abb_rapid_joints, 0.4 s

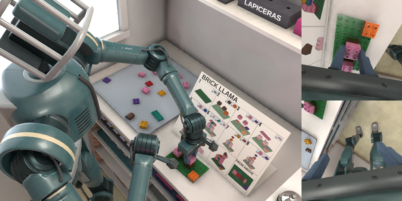R joints 50 38 -59 132 -106 98 -95, 298 -77 214, -7 26 -96, -5 -96 -26, 110. L joints 69 22 -96 82 -108 73 18, 470 79 59, 0 0 -100, -71 -70 0, 30. Torso joints 490. Base. Camera 347 -661 1120, -3 70 -71, 100 3 -1
T_ROB_R: MoveAbsJ [49.7,38.0,-59.3,132.1,-105.8,97.6,-94.9], vmax, fine, tool0;
T_ROB_R: g_MoveTo 110.0;
T_ROB_L: MoveAbsJ [69.1,22.0,-96.5,81.7,-107.8,73.4,18.0], vmax, fine, tool0;
T_ROB_L: g_MoveTo 30.1;
Set_torso [490.5];
Set_base [0.0,0.0,0.0];

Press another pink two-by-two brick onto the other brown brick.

T_ROB_L: MoveAbsJ [68.5,21.6,-96.7,80.7,-108.1,72.7,17.7], vmax, fine, tool0;
T_ROB_L: g_MoveTo 0.2;
Set_base [-0.2,-0.1,0.0];
